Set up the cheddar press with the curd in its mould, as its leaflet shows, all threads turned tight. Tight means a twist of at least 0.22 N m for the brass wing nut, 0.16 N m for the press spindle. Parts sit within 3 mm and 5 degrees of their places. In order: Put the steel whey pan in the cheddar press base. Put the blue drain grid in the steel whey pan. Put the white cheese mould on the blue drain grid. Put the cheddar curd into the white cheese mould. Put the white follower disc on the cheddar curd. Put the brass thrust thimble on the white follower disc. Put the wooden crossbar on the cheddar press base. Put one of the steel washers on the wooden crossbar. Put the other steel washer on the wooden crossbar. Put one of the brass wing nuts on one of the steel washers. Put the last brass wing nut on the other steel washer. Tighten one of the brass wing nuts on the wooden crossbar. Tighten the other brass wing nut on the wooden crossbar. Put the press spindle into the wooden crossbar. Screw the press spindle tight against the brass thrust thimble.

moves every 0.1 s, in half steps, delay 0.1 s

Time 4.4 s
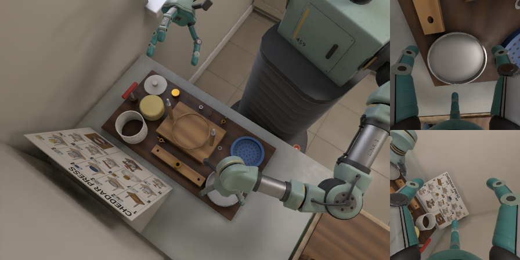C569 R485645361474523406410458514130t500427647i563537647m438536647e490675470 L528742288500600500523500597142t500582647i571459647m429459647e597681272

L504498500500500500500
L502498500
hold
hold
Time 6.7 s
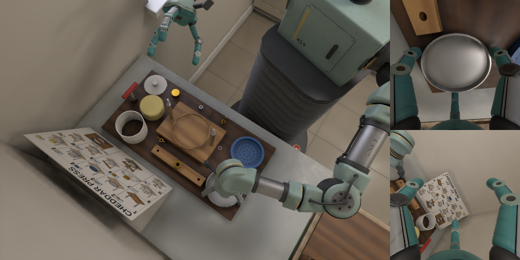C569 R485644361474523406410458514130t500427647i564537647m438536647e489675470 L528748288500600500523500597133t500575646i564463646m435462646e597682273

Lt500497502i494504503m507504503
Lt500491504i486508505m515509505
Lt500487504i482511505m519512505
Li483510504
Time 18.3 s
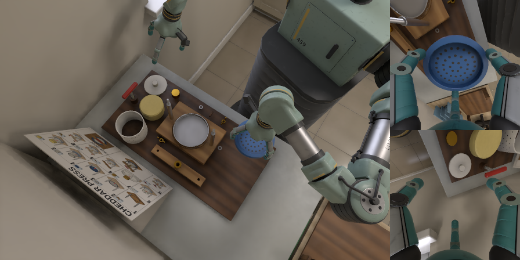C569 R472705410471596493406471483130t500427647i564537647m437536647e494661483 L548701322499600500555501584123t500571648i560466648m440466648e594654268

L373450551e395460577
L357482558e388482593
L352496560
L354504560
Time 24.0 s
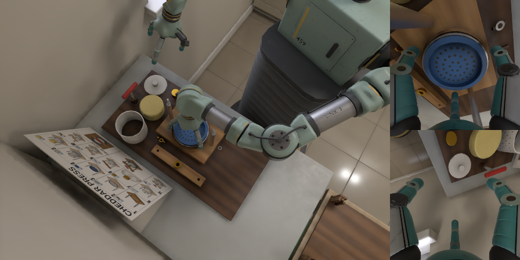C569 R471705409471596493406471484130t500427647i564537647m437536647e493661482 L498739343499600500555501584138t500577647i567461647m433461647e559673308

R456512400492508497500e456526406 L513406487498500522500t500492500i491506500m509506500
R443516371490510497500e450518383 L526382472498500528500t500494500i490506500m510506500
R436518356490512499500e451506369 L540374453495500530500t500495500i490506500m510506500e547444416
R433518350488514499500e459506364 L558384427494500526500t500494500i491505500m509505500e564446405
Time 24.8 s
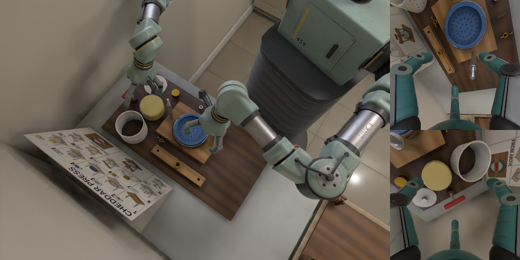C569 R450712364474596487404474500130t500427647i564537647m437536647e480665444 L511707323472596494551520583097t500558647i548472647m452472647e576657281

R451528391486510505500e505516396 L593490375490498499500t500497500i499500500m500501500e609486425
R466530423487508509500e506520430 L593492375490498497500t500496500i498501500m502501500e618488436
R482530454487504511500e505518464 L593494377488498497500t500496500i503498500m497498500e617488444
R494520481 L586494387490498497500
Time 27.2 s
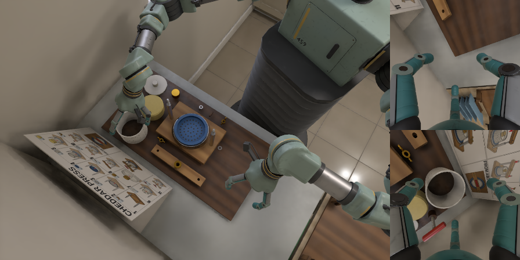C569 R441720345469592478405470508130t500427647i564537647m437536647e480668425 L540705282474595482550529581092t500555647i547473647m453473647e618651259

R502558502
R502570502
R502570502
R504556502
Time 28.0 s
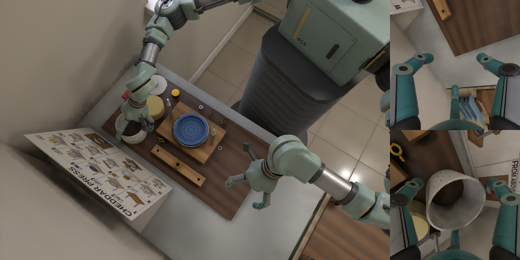C569 R441738345469592478405470508130t500427647i564537647m437536647e483678425 L540705282474595482550529581092t500555647i547473647m453473647e618651259

hold
Rt500505500i496498500m503498500
Rt500513500i490494500m509495500
Ri490494500m509495500
Ri490494500m509495500
Rt500494500i500501500m509495500
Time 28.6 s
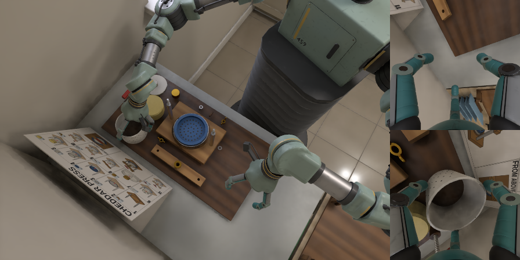C569 R441739345469592478405470508112t500437647i556532647m444532647e483678424 L540705282474595482550529581092t500555647i547473647m453473647e618651259

Rt500495500i496498500m503498500
Rt500503501i489494501m509495501
Rt500512501i481489500m515492500
Rt500512501i482490500m516491500
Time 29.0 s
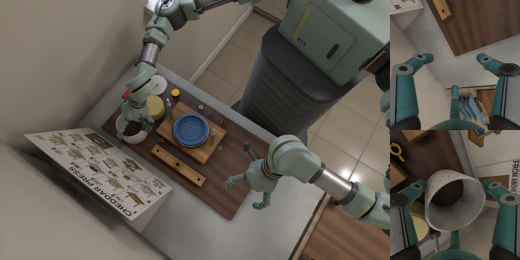C569 R441739345469592478405470508109t500434647i553531646m448529647e483678424 L540705282474595482550529581092t500555647i547473647m453473647e618651259

hold
Rt500511501m516492500
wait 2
R504482502 Lt500492500i493504500m507504500
R502460502 Lt500489499i490506498m510506498
R502420500 Lt500489498i490506497m510506497
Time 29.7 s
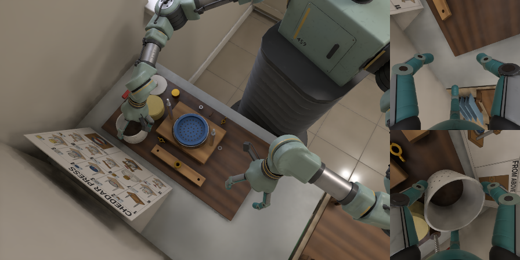C569 R441738345469593479405470508106t500435647i552529647m449529647e483678424 L540705282474595482550529581090t500553647i546473647m454473647e618651259

R502384498 L502496504t500489492i490506491m510506491
R510354495e483424492 Lt500489489i488507487m512507487
R521338488500498500500e485418485 Lt500489488i490506489m510506489
R543342472500494500500 Lt500490492i491506494m510505494
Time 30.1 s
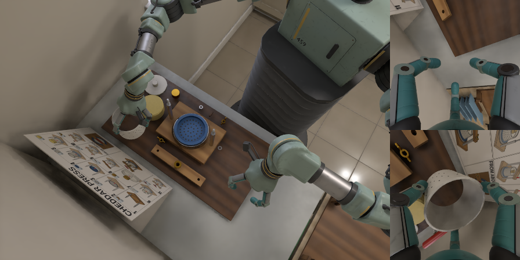C569 R441721344468592478405469508106t500435647i552529647m449528647e480668426 L540705282474595482550529581057t500538640i531482639m469482639e618651259

R566358453500488500500 L502498500i497502498m503501498
R600404434502482498500 Lt500496499i496502500m504502500
R627446427502476498500 Lt500497500
R649482446502474498500e508494453 Lt500506504i496502499m503502499
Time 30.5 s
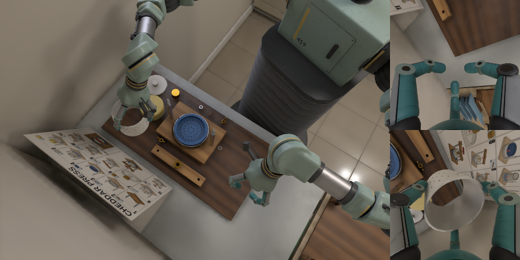C569 R454696336470592476405470501106t500435647i552529647m449528647e479653418 L540705282474595482550530581038t500528633i523487633m477486633e618651259

R660494482500472500500e504506480 Lt500501500i494504497m506504497
R658506530500472500500e499518512 Lt500498499i500501500m500501500
R645520563500474500500 Li501499501
R618558572500480498500 Lm497498501
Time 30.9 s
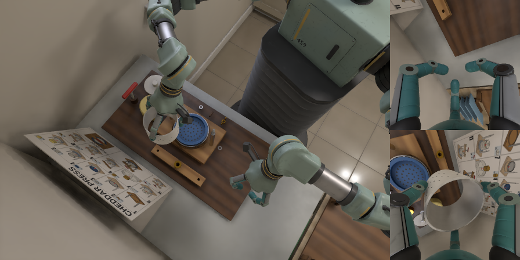C569 R478695331474592472406469486106t500435647i552529647m449528647e480653416 L540705281474595482550529581032t500529634i519489631m481489631e618651259

R589596562500484498500
R557626541500490498500
R532626523e512592523 Li501500500
R513602511e513574515
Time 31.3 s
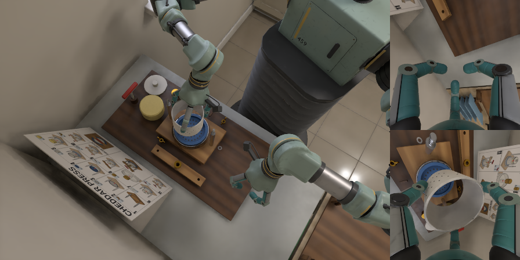C569 R496709342477592469408469476106t500435647i552529647m449528647e480663422 L540705282474595482550529581034t500526633i521487633m478487632e618651259

R507570507e509546509
R502532504e504514504
hold
R502500502
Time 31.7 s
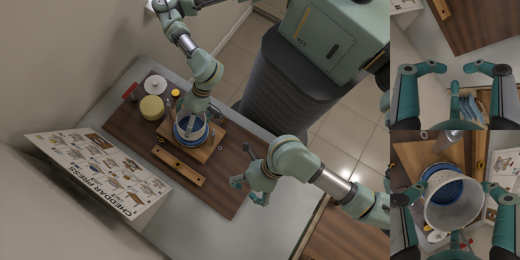C569 R498724343478593469408470476106t500435647i552529647m449528647e481672425 L540705282474595482550529581035t500526633i522487633m478487632e618651259

hold
hold
hold
R498500502500498500500
R496502502
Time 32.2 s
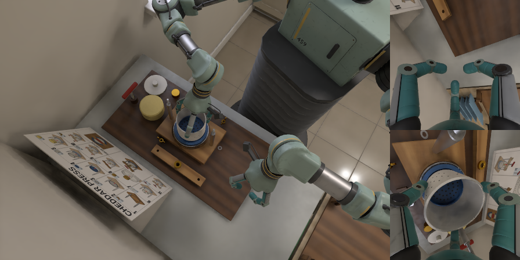C569 R498725343478593469408470476106t500435647i552529647m449528647e481672425 L540705282474595482550529581035t500526633i522487633m478487632e618651259

R492504503
R492504503502500500500i483492500
R496504504
R500506502
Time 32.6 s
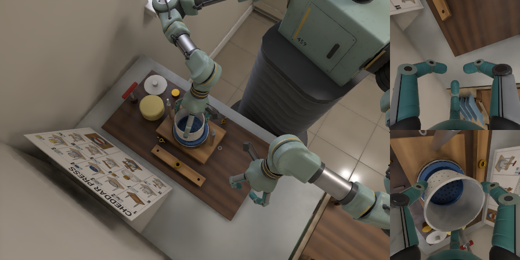C569 R496726343478593470408470475106t500435647i551529647m449528647e481673425 L540705282474595482550529581035t500526633i522487633m478487632e618651259

R502506500
R502508500
R502508502
R502510502
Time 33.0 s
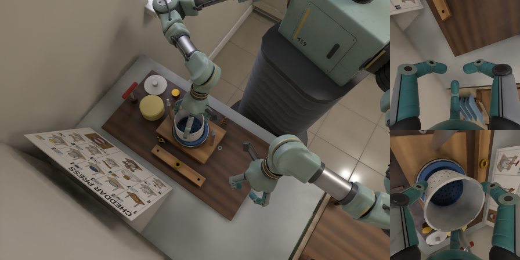C569 R496727343478593470408470475106t500435647i551529647m449528647e482673425 L540705282474595482550529581035t500526633i522487633m478487632e618651259

R502510502
R502496502
hold
R500496502
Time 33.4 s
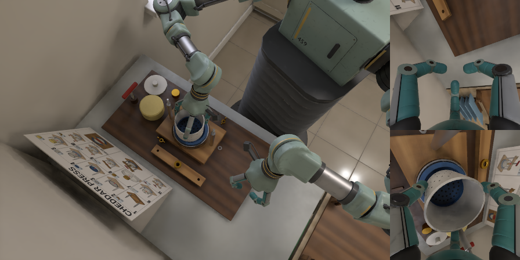C569 R496728343478593470408470475105t500435647i551530647m449529647e482674425 L540705282474595482550530581035t500526633i522487633m478487632e618651259

hold
hold
hold
R502490502
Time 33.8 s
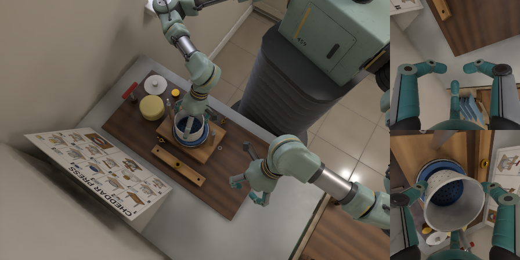C569 R496728343478593470408470475105t500435647i551530647m449529647e482673425 L540705282474595482550529581035t500526633i522487633m478487632e618651259

R500482502
hold
R502488502
hold
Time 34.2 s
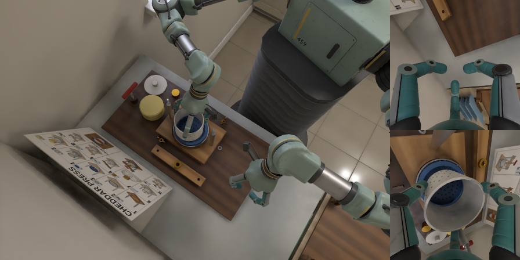C569 R496726343478593470408470475105t500435647i551530647m449529647e481672425 L540705282474595482550529581035t500526633i522487633m478487632e618651259

hold
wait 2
R502502500500500498500
R502506500
R502508500
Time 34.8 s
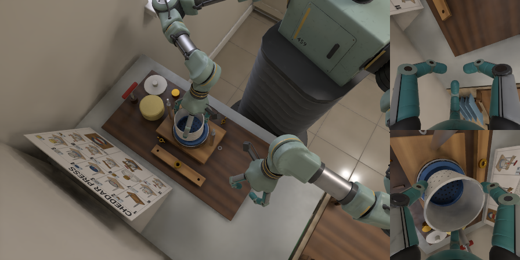C569 R496726343478593470408471475105t500435647i551530647m449529647e481672425 L540705282474595482550529581035t500526633i522487633m478487632e618651259

R502508500
R502508502
R502510502
R502510502
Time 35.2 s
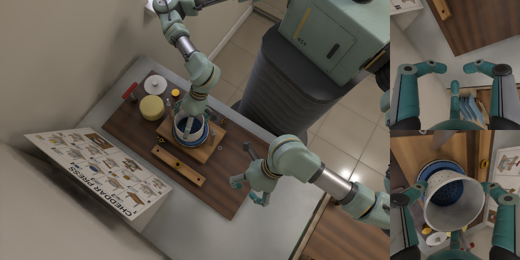C569 R496728343479593470408471475105t500435647i551530647m449529647e482673425 L540705282474595482550529581035t500526633i522487633m478487632e618651259

R502496502
Rt499511501m516490500
hold
hold
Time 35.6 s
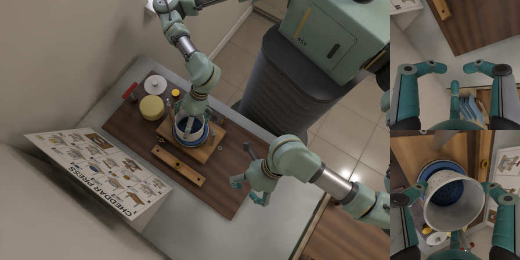C569 R496728343479593471408471475105t500435647i551529647m449528647e482673425 L540705282474595482550529581035t500526633i522487633m478487632e618651259

hold
hold
R502490502t499511501i485493500
R502484502t499511501
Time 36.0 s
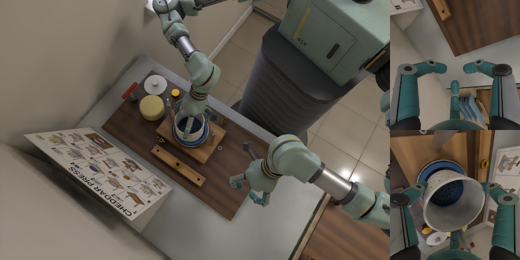C569 R496728343479593470408471475105t500435647i551529647m449528647e482673425 L540705282474595482550529581035t500526633i522487633m478487632e618651259

R502482502t499511501
Rt499512501i485492500m517492499
Rt499512501
Rt499512501
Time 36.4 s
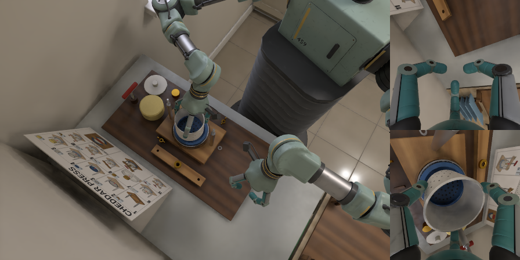C569 R496726343479593470408471475105t500435647i551529647m449528647e481672425 L540705282474595482550529581035t500526633i522487633m478487632e618651259

Rt499511501m517491499
R500498502t499511501
R500502500500500498500t499511501
R498506502t498512501i486492500
R500510502t498512501
R500510502t498512501
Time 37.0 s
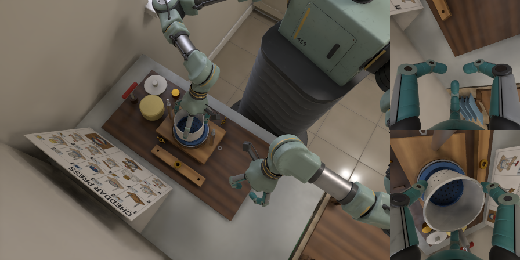C569 R496727343480593470407472475105t500435647i551529647m449528647e481673426 L540705282474595482550529581035t500526633i522487633m478487632e618651259

R502510502t498512501
R502508500t498512501
R502512502t498512501i485493500
R502496502t498512501
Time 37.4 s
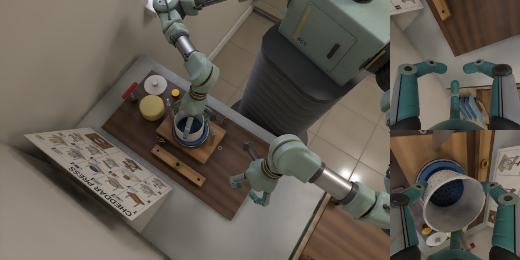C569 R496728343479593470407472475105t500435647i551529647m450528647e482673426 L540705282474595482550530581035t500526633i522487633m478487632e618651259

Rt498512501
Rt498511501
Rt498511501
Rt498512501i485494500m516490500
